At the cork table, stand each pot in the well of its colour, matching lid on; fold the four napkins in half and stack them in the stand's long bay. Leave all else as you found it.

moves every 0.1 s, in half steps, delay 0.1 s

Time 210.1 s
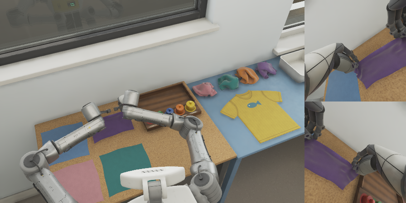C547 R457799519500600500459500591000t520559629i525569635m506559634r489562632e547783474 L417799502500600500541500409000t520442630i526429636m506444632r489439631e375756405

R500464506t500511494 L496462506t501485492i497517494
R496466510498502502500t500511494 L496464512500502500500t501485492
R494468514t500511494 L494468516t501485492
R494468516500502500500t500511494 L492470520502502500500t501485492
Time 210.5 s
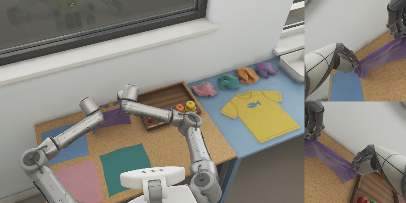C547 R456792521500600499460500592000t520559629i525569635m506559634r489562632e546777475 L416792504500600499540499408000t520442630i525429636m506444632r489439631e376752406

R492470520t500511494 L491470522t501485492e514484512
R491472522502502500500t500511494 L491472522t501485492e518484516
R491472522t500511494 L491472524500502500500t501485492e518486514
R493472522500502500500t500511494 L491474526t501485492
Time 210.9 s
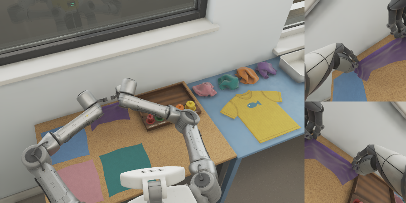C547 R454786526500600500461500592000t520559629i525569635m506559634r489562632e542772475 L414786509501600500539499408000t520441630i525429636m506444632r489439631e378748408

R492472520t500511494 L489474524502502502500t501485492
R492476518502502500500t500511494 L490476520t501485492
R492480514t500511494 L494482516502502500500t501485492
R494484510t500511494 L496486512t501485492
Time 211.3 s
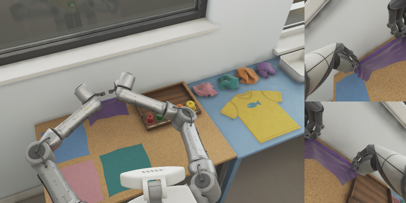C547 R453781531500600500462501593000t520559629i525569635m506559634r489562632e538767475 L412781515500600500538500407000t520441630i525429636m506444632r489439631e382746410

R498490506t500511494 L496488506t501485492
R500494504t500511494 L498492502t501485492
Rt500511494 Lt501485492
Rt500511494 Lt501485492
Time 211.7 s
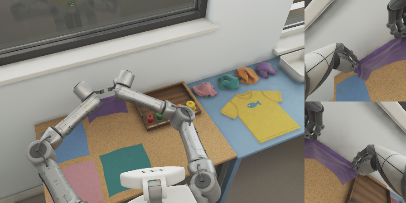C547 R452779533500600500462500593000t520559629i525569635m506559634r489562632e536765475 L411779516501600500537500407000t520441630i525429636m506444632r489439631e383745411

Rt500511494 L502498498t501485492
Rt500511494 Lt501485492
Rt500511494 Lt501485492
Rt500511494 Lt501485492
Rt500511494 Lt501485492
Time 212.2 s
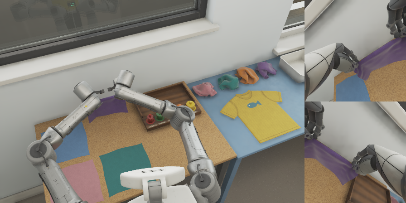C547 R452779533500600500462500593000t520559629i525569635m506559634r489562632e536765475 L411779516500600500537500407000t520441630i525429636m506444632r489439631e383745411

Rt500511494 Lt501485492
Rt500511494 Lt501485492
Rt500511494 Lt501485492
Rt500511494 Lt501485492
Rt500511494 Lt501485492
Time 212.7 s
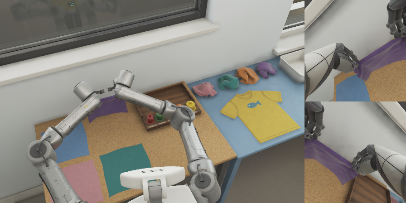C547 R452779533500600500462500593000t520559629i525569635m506559634r489562632e536765475 L411779516500600500537500407000t520441630i525429636m506444632r489439631e383745411

Rt500511494 Lt501485492
Rt500511494 Lt501485492
Rt500511494 Lt501485492 B500498500
Rt500511494 Lt501485492 B500491500
Rt500511494 Lt501485492 B500480500
Rt500511494 Lt501485492 B500470500
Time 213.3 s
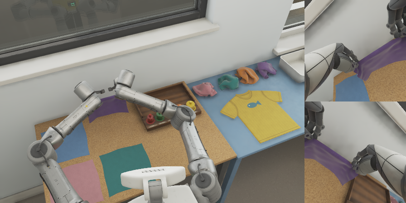C547 R453779533501600500462500593000t520559629i525569635m506559634r489562632e537765476 L412779517501600501537500407000t520441630i525429636m506444632r489439631e385745412

Rt500511494 Lt501485492 B500460499
Rt500511494 Lt501485492 B501452499
Rt500511494 Lt501485492 B501445500
Rt500511494 Lt501485492 B500440500
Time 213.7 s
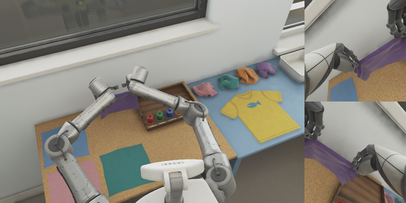C547 R472779541500600500463500593000t520559629i525569635m506559634r489562632e553765482 L431779525500600500537500407000t520441630i525429636m506444632r489439631e400745419

Rt500511494 Lt501485492 B500435499
Rt500511494 Lt501485492 B500433499
Rt500511494 Lt501485492 B500432499
Rt500511494 Lt501485492 B500433499
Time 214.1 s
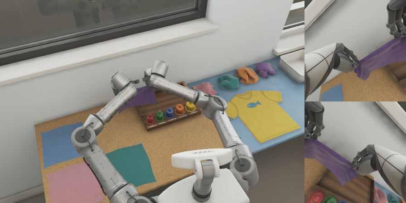C547 R502779553500600500463500593000t520559629i525569635m506559634r489562632e585765495 L461779537500600500537500407000t520441630i525429636m506444632r489439631e433745432

Rt500511494 Lt501485492 B501436500
Rt500511494 Lt501485492 B501439500
Rt500511494 Lt501485492 B500445499
Rt500511494 Lt501485492 B500453499
